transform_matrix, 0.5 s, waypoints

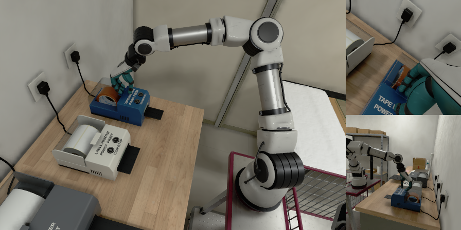R 862 -289 1029, -20 0 -98, 98 -1 -20, 23, tips 15 27 124, 21 66 125, 4 65 125, -12 67 122. Camera 605 314 1620, 5 -67 -74, -97 -22 13
matrix: 0.010 0.979 -0.203 0.862 1.000 -0.009 0.002 -0.289 0.000 -0.203 -0.979 1.029; gripper: 0.023; thumb: 0.015 0.027 0.124; index: 0.021 0.066 0.125; middle: 0.004 0.065 0.125; ring: -0.012 0.067 0.122

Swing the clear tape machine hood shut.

matrix: 0.009 0.979 -0.203 0.859 1.000 -0.009 0.001 -0.288 0.000 -0.203 -0.979 1.050; gripper: 0.066; thumb: 0.015 0.002 0.124; index: 0.020 0.096 0.124; middle: 0.004 0.086 0.126; ring: -0.012 0.087 0.122
